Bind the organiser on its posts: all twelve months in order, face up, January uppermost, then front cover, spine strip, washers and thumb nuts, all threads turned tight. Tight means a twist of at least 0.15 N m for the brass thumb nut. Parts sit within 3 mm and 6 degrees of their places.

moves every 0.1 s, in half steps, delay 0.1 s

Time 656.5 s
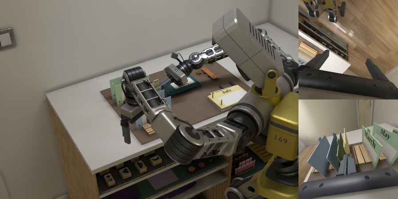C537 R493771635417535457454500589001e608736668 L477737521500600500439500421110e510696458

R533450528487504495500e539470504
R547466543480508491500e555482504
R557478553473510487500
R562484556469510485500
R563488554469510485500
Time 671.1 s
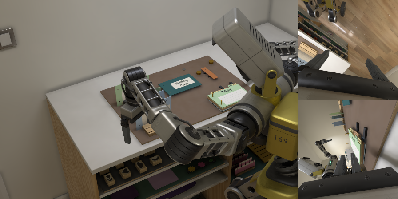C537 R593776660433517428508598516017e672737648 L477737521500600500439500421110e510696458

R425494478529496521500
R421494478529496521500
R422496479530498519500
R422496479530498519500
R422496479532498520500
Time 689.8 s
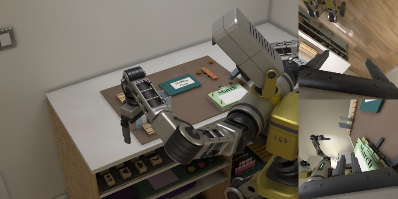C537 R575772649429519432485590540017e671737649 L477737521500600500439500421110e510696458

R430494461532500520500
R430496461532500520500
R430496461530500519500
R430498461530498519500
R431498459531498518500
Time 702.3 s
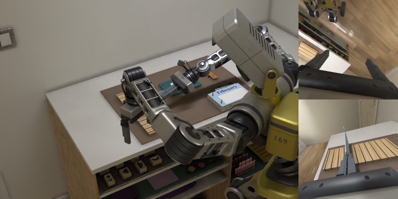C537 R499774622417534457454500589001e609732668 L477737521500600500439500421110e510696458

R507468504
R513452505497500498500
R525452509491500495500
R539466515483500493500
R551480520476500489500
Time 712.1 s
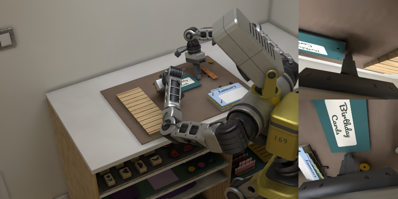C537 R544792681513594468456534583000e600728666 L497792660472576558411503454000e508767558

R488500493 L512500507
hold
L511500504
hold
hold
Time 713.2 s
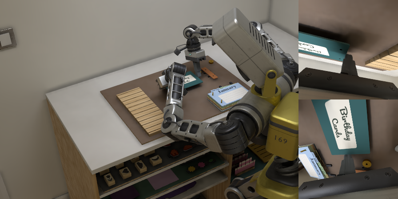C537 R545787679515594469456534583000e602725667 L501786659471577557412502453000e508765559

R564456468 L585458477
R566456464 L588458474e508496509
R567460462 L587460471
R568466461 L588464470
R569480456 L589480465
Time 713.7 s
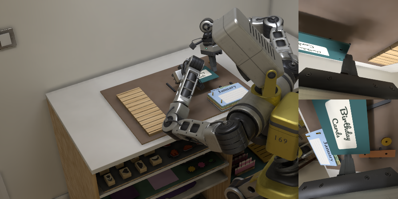C537 R564776671514594469456534583000e625721668 L519775651470576557412501453000e510765560

R567492451e580508485 L587492460
R566504448 L587504453e506504501
R565510442 L586510450e495490502
R565514442 L585514452e490478506
R561516445 L582516452e492472509
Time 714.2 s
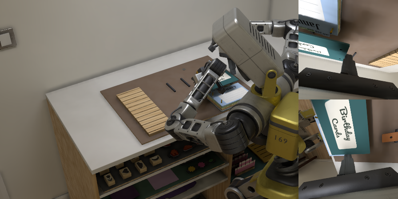C537 R584775659515594469456534583000e647725664 L540774639470576557412501452000e512766561

R549516454 L571518460e496470511
R534518464 L555518472e500480509
R517516478 L537516484e501484507
R502512488 L524510495e498488503
L515504502e499494502
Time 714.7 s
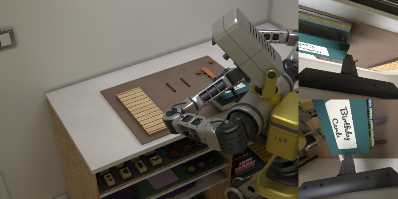C537 R597780649515594469456534583000e660733657 L553779629470576557412501452000e510759563

hold
hold
hold
R493504496497500505500 L514502503502502497500
R495508497497498505500 L515506502500502496500
R495512497 L515510502
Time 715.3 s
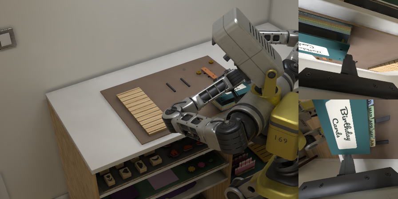C537 R597781649515594469456535583000e661733657 L553780629470576557412501452000e510759563

R492514498 L514512503
R493516496 L512514502
R493516496 L512516502
R493514496 L512514502
R495512497 L510510503
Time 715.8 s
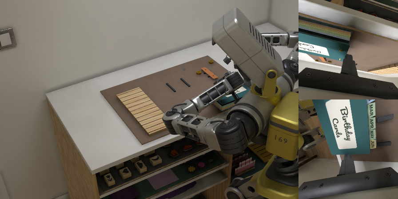C537 R598785649515594469455535582000e661734657 L554784628470577556412501452000e510761562

R503508502 L501506498
R512500507 L491498492
R519486511 L484486488
R516476509 L484476491500500500500
R509482505 L491482495
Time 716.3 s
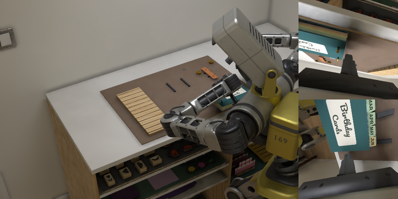C537 R600785650513594468454534582000e664736655 L552784627472577557412503453000e507761560

hold
R500498500
hold
R500498500500500500540 L497498501
R497494501 L498492499
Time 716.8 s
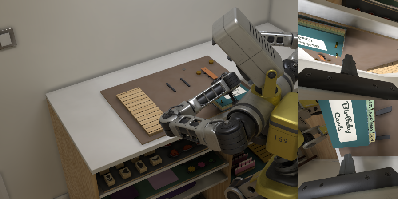C537 R601783651513594468454534582000e664736654 L551782627472577557412502453000e507761560

R495486502500502500500 L494484494500502500500
R484480507502510501500 L480476482499508497500
R470478513505518503500 L464474466498512496500
R452484516508524502500 L448476450497518494500e440494436
R440490521510530503500 L436480438495522493500e428496411
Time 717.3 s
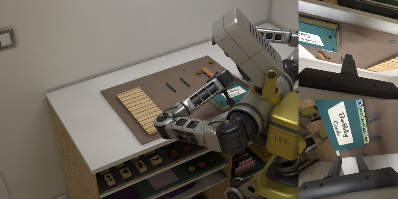C537 R596778653509595469462532587040e662734656 L545777621477578558409504459000e502759556

R436494524511534504500 L431484435495524493500
R436496524510534506500 L432484434495524493500
R436496524510534506500 L430484433493524492500
R435494525511534504500 L430484433493524492500
R435492525510534506500 L430484433494518494500
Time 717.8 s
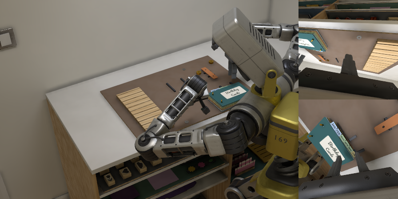C537 R578777659497597478491522597040e653729661 L526772603497582557402510481000e484759527

R435494525510532506500 L429484430495510497500
R438494525510532506500 L428482429495498502500
R438492525510534506500e460474510 L426484428495488504500
R438492525510534506500 L426484428496482507500
R437492526512534507500 L426484428495480509500
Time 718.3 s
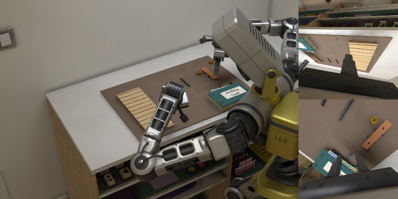C537 R561775666487599490522513597040e641723665 L506767583497584554402509481000e481755498

R439494527512534507500 L423482429494480510500
R440492526510534506500 L424482427496478511500
R440492526510532506500 L424482427497476514500
R440492526511532504500 L424482427496476516500
R442492525511534504500e446478497 L424480427496476516500
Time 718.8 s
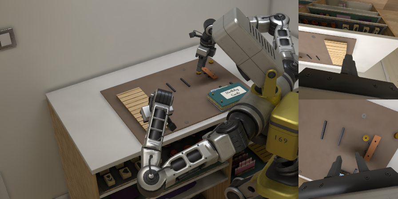C537 R544773674481598506551505586040e628718667 L485762563477585548408497461000e486747474

R442492525510534506500e446478494 L425480425497476517500
R445490524510532506500 L429480427497476517500
R450492522510528506500 L434482435497478514500
R462496518509522505500 L451488452499484511500
R476498510505514503500 L469492469498490508500
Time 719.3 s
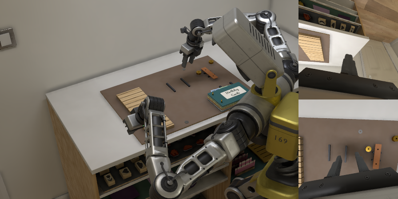C537 R529770680481596521574500568040e613713666 L465757544456581539420484443000e497737457

R491498504 L486494485
L495498497499498502500
R500500500
hold
B500500499
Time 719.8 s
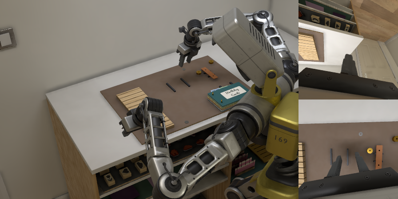C537 R527770681481595523576500564040e609713665 L462756542452580536422481440000e499735454

B500500489
B500500473
R502500501 L501500503 B500500456
R503500502 B500500446
L501500503 B500500446
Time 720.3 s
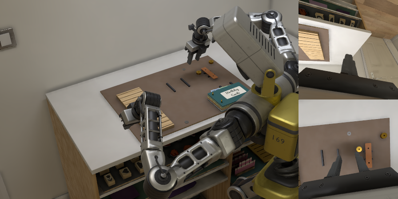C537 R541770687483595525582500557040e619713664 L463756555456580541417481448000e492736462

B500500454
B500500470
R498500499 L499500497 B500500488
R497500498
L499500497
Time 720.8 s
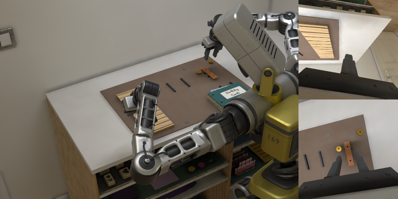C537 R559770693486595526588500547040e636713659 L465756571461580546411481459000e482736478

hold
hold
hold
R500508500
R500520500
R500540500
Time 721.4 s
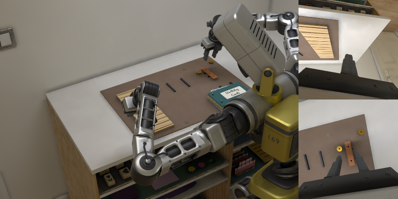C537 R558771692486595526588500547040e635713660 L465756570461580546411481458000e482735477

R499556502
R501564503500502500500
R502560501
R500544500
R500526500
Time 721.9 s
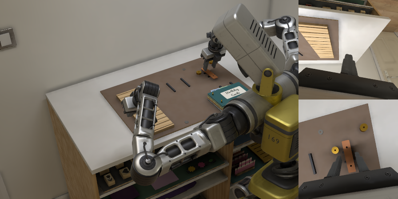C537 R558786693487595527589500546040e634718661 L465756570461580546411481458000e482735477

hold
R500502500
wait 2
R500506500
R500514500
R500514500
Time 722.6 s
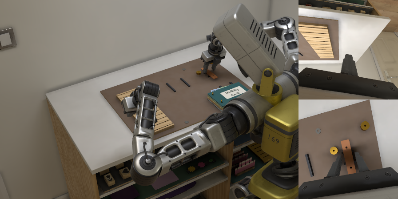C537 R558789693486595527589500546040e634720661 L465756570461580546411481458000e482735477

R498510499
R498506499
hold
hold
hold
R500500500500500500477
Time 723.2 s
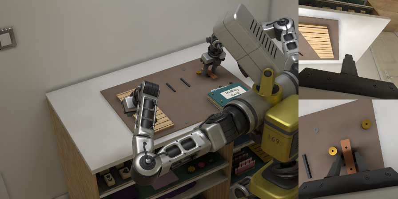C537 R558791693486595527589500546040e633721662 L465756570461580546411481458000e482735477

hold
hold
hold
R500496500
R500490500
R500480491
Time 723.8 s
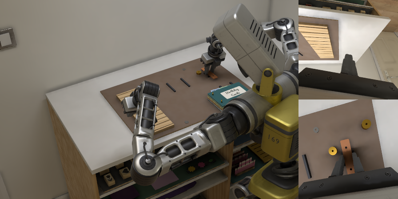C537 R558791693486595527589500546025e633721662 L465756570461580546411481458000e482735477

R501472478497502501500
R502468455496506502500e512480495
R500472431494510506500e513476494
R501478413493512505500
R500480406493514505500
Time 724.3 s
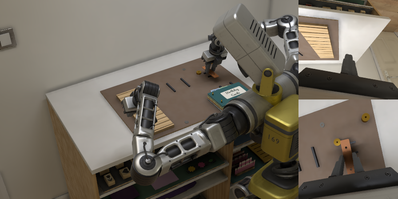C537 R558784683485596525591503542025e636717661 L465756570461580546411481458000e482736477

R500480403492514507500
R501480402492512507500
R502482402
R502486402501500498500
R501492404503492495500e461470492
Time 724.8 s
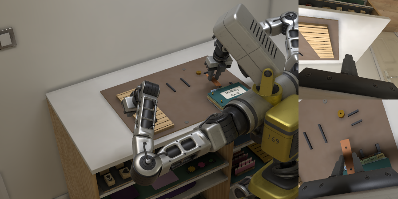C537 R558779656482596521594510532025e637713659 L465756570461580546411481458000e482736477

R502494407508482491500
R502500419509480492500
R502510439508484493500
R503516463503490495500
R500514484
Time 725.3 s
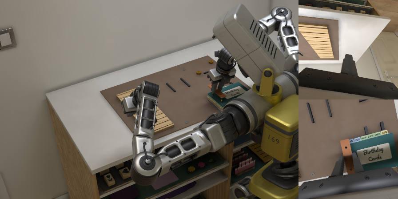C537 R559778633486595526590501544025e625706657 L465756570461580546411481458000e482736477

R498510496500498500500
hold
hold
hold
R503502499
R503506499499500497500
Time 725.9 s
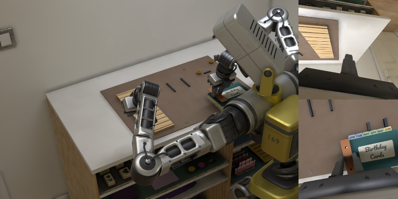C537 R559780631486596526589500546025e622706657 L465756570461580546411481458000e482736477

R500508500
R500510500
R500512500
R500514500
R500512500
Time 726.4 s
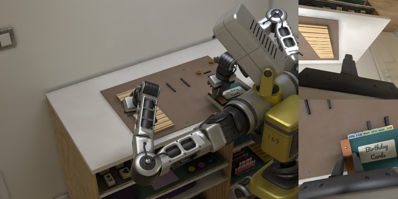C537 R559783631487596526589499546025e621708657 L465756570461580546411481458000e482736477

R500510500
hold
hold
hold
R500500500500500500513
hold
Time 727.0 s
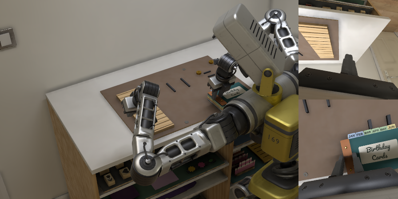C537 R559785631487596526589499546025e621709658 L465756570461580546411481458000e482736477

hold
hold
R500496500
R500490500
R495482497500498500500
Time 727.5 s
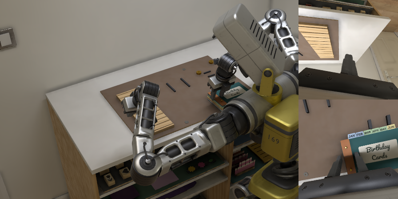C537 R559784631487596526589499546038e621709658 L465756570461580546411481458000e482736477

R485476489501494498500
R469474478502488497500e465478485
R449480464502480497500e441478478
R433490453502474497500
R426500444498470495500
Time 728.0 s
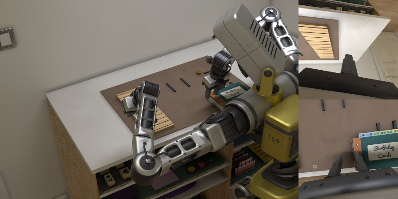C537 R550779625486596525582497557038e614704655 L465756570461580546411481458000e482735477

R424510439494470494500
R425518437491470495500
R429524439490472494500
R432526441488472493500
R444530450489476496500
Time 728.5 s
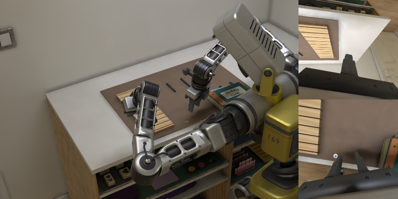C537 R530783609487598515563497577038e591709647 L465756570461580546411481458000e482735477

R459532463492484498500
R477530480496490500500
R491522492
R498512499
R500506500
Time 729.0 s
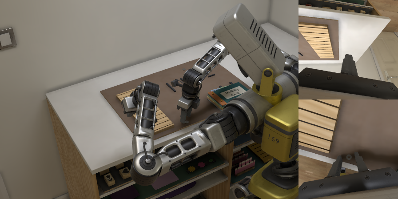C537 R522790602487599508554500584038e582716642 L465756570461580546411481458000e482735477

hold
hold
hold
R500506500500500500493
R500514500
R500516500
